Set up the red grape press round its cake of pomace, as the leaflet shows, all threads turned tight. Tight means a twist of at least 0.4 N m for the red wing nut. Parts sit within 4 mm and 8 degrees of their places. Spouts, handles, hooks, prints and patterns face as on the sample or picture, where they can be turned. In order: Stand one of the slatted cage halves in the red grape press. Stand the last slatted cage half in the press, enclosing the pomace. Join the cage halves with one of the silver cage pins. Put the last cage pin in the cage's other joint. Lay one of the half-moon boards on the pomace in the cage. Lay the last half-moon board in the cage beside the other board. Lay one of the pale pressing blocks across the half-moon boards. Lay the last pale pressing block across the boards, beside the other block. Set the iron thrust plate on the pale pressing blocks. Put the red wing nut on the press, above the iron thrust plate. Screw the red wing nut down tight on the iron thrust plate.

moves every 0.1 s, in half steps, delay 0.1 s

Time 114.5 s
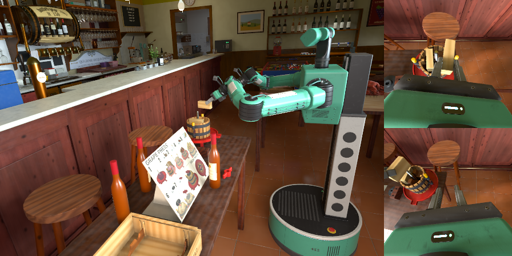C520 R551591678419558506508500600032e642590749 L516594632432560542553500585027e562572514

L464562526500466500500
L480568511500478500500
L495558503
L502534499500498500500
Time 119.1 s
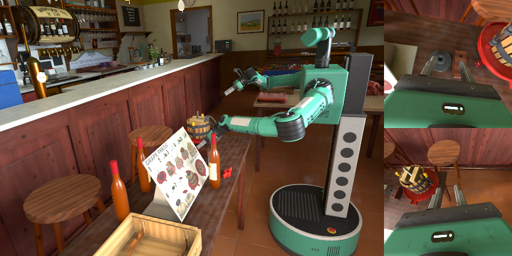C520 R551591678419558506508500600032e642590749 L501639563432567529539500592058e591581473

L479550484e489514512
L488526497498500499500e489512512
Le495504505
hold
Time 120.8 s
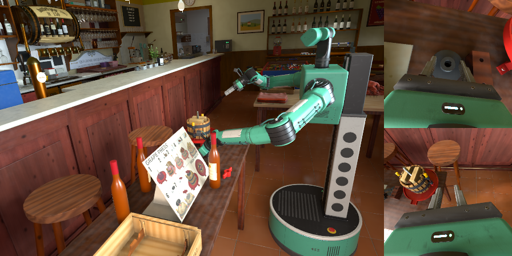C520 R551591678419558506508500600032e642590749 L490657563433568529540500592058e585588481

L502500499500500500460
L502500499500500500463
hold
hold
L501478498
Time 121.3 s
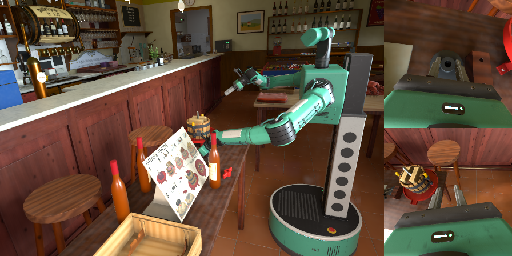C520 R551591678419558506508500600032e642590749 L490657563433568530540500592037e585588481

L499452498e499478496
L489418501e497466495
L484400506500498500500e491466502
L477394519e482468512
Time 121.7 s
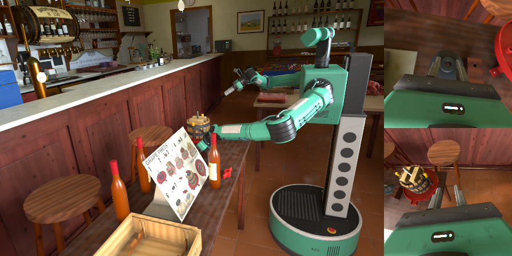C520 R550591678419558506508500600032e642590749 L489647563433568529540500592037e585584480

L474398535499498502500e473474524
L478408552499498502500e467478533
L487414565
L497420576502498501500
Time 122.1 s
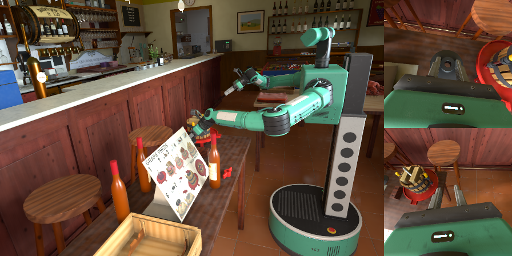C520 R550591678419558506508500600032e642590749 L484627571432568528538500592037e581578483

L506424582
L513432584499498502500
L519436587499498502500e461482556
L524440589500498500500e462480558
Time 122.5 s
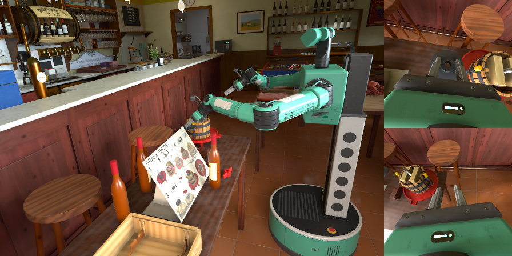C520 R550591678419558506508500600032e642590749 L485613588432568527537500593037e573575492

L529442588500498500500e464480561
L533446589e463478563
L535450590500498500500
L535452590
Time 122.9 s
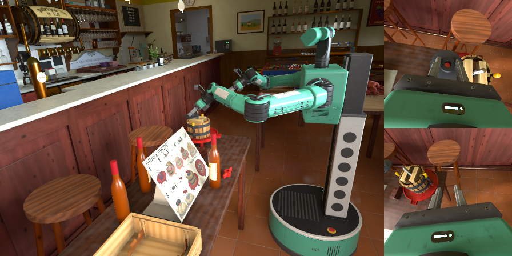C520 R551591678419558506508500600032e642590749 L491601608432568526535500594037e564570508

L536456592502498501500
L534474591
L531492587e476494578
L518518556499500502500e486502554
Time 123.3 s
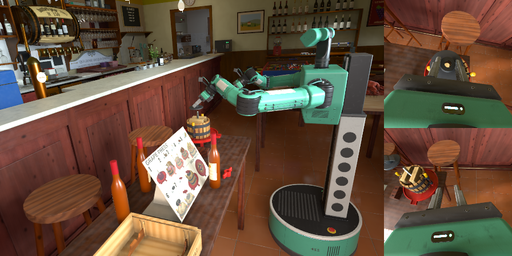C520 R551591678419558506508500600032e642590749 L497595625431568526535500594037e560567520

L508534525
L501528502
hold
hold
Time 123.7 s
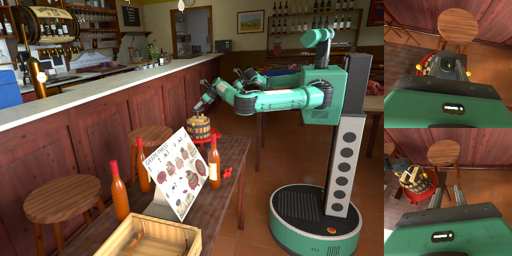C520 R550591678419558506508500600032e642590749 L498601631431568525534500594037e558569526

hold
L502498501
L502500499
L503502497
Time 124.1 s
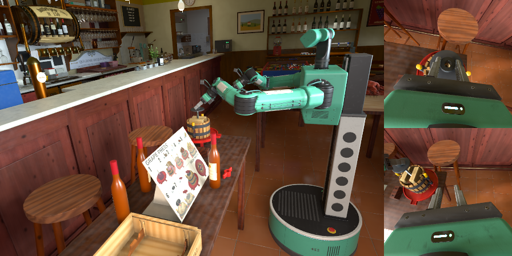C520 R551591678419558506508500600032e642590749 L498601631431568525534500594037e558569526

L503504497500498500500
L502506499
L504508501
L504508499
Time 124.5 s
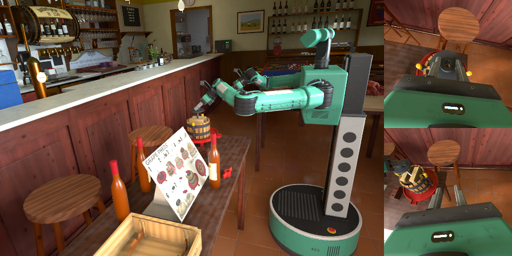C520 R551591678419558506508500600032e642590749 L498602631431568525534500594037e558570526

L502508499
L502508499
L502508499
L502506499
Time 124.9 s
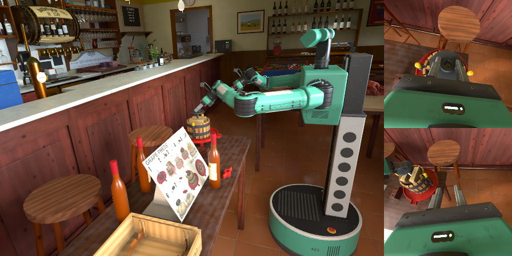C520 R551591678419558506508500600032e642590749 L499605631431568525534500594037e558571526

L502506499
L502506499
L502508499
L502508499
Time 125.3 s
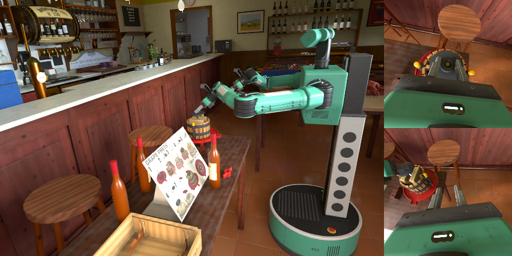C520 R551591678419558506508500600032e642590749 L498607631431568525534500594037e558572526

L502508499
L502508501
L504508501
L504508499
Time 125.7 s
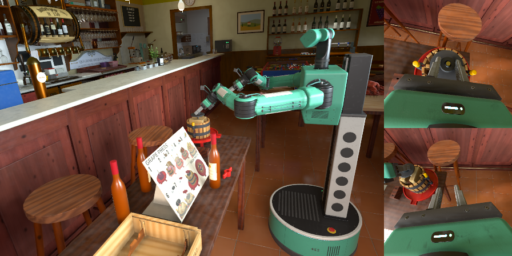C520 R551591678419558506508500600032e642590749 L498610631431568525534500594037e558573526

L502506499
L502506499
L502508501
L504508501
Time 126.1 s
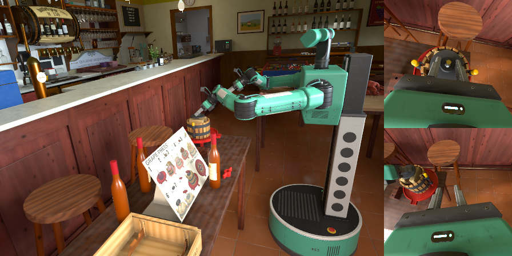C520 R551591678419558506508500600032e642590749 L498612631431568525534500594037e558575526

L502508499
L502506499
L502504499
L502500499499500502517
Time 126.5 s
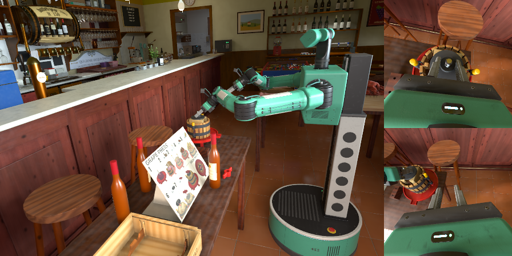C520 R551591678419558506508500600032e642590749 L498614631431568525534500594037e558576526

hold
hold
hold
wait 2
L507472496
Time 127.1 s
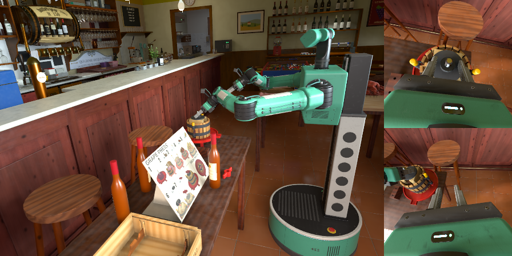C520 R551591678419558506508500600032e642590749 L498614631430567525534500594054e558576526

Re500502500 L512446487499502498500e501470488
L523442458498512493500e513466452
Re500500500 L533458430495522488508e525474420
Re500504500 L535480412493528486500e535486404
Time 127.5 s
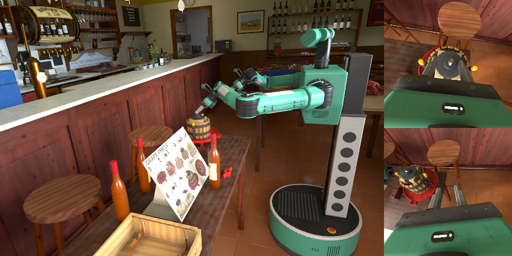C520 R551591679419558506508500600032e642590749 L502606625434570527539501592057e559571522

L536496410492532483500e541494407
Re497502497 L533508412492534483500e543498412
L533512412490534483500
L535516412488532484500
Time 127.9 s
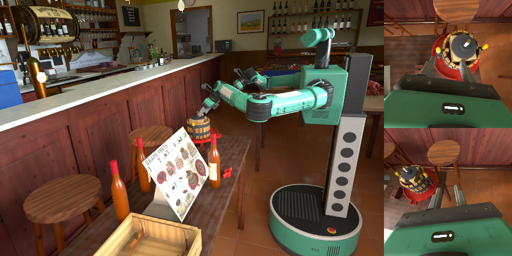C520 R551591678419558506508500600032e642590749 L508606606450578536559500581062e567569502

L533518412487532486500
L534524410487534486500
L534526410487534486500
L533528412485532488500
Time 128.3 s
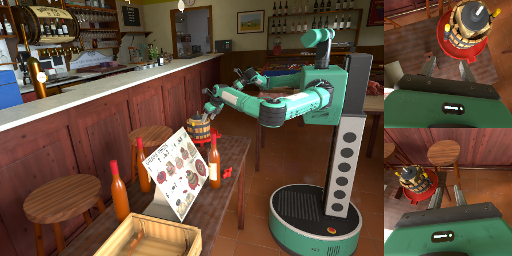C520 R551591678419558506508500600032e642590749 L515610588467586539576500565062e577570487

L531530411484532490500
L531530413484532490500
L531532411482534491500
L531534413482534491500e530498471
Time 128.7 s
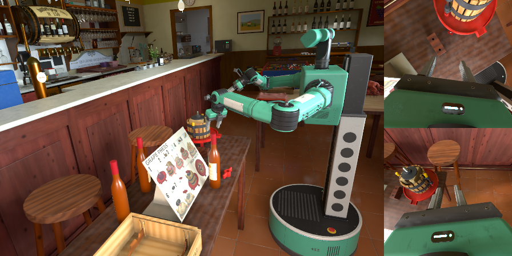C520 R551591678419558506508500600032e642590749 L521617569483592535589500545062e586572477

L529536411481534493500
L529536412481532495500
L528540414481532495500
L528540416480532497500
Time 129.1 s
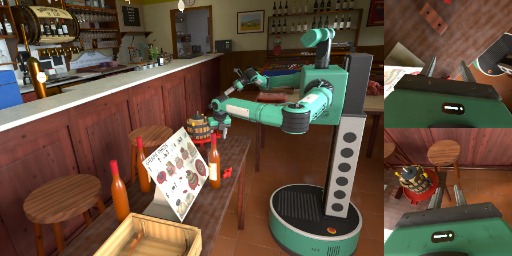C520 R551591678419558506508500600032e642590749 L527625550494597525598500522062e594572470

L526542414480532497500
L526546416480532499500
L523552419480534499500
L523558425481532501500
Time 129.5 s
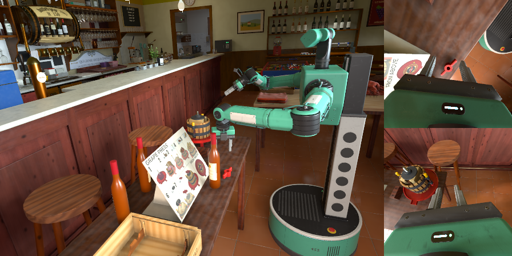C520 R551591678419558506508500600032e642590749 L532635532500599512600500499062e601573465

L520562431483530502500
L515560448487520503500
L510552470491512502500
L505530487
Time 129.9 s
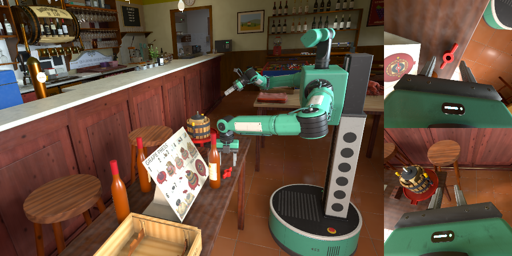C520 R551591678419558506508500600032e642590749 L535648519500600501598500480062e606574462

L503510497
hold
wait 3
L501496504
hold
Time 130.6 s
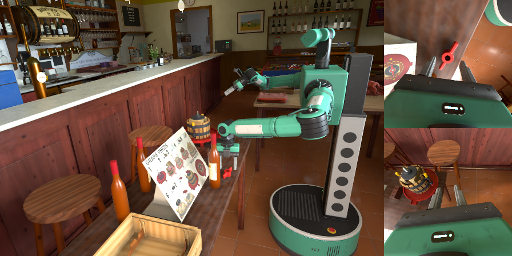C520 R551591678419558506508500600032e642590749 L535650518500600500598500479062e607574462

hold
hold
L502510501
L502522501500502500500
L502530501500504500500
